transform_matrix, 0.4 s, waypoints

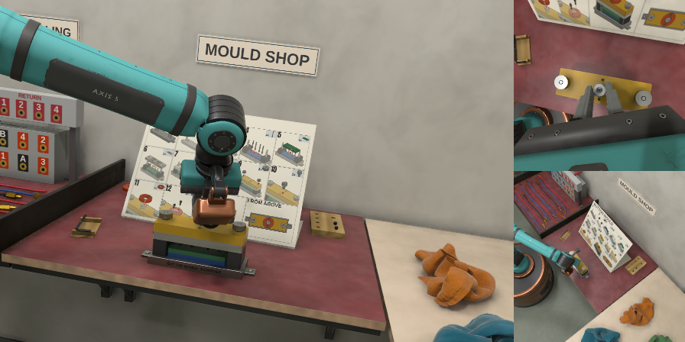R 567 -328 121, 36 32 -88, 67 -74 0, 22. Base. Camera -195 -816 444, 87 43 -24, 47 -88 11
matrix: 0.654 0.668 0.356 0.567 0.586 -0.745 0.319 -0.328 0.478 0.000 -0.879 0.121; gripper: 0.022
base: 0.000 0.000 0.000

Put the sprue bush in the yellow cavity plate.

matrix: 0.655 0.667 0.355 0.567 0.586 -0.745 0.319 -0.328 0.477 -0.001 -0.879 0.107; gripper: 0.000
